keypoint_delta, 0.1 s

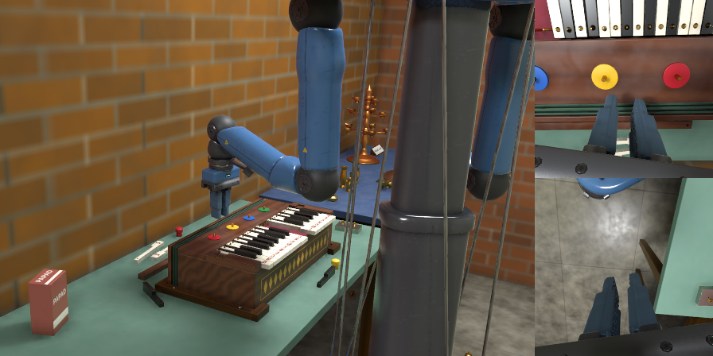R 462 491 1623, 0 100 0, -98 0 20, 15. L -105 510 1477, -1 100 2, -64 1 -77, 18. Base. Camera 677, 1 27 96, 100 -4 0

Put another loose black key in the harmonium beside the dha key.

R500500500 L459501467497500501501501498 B500500500
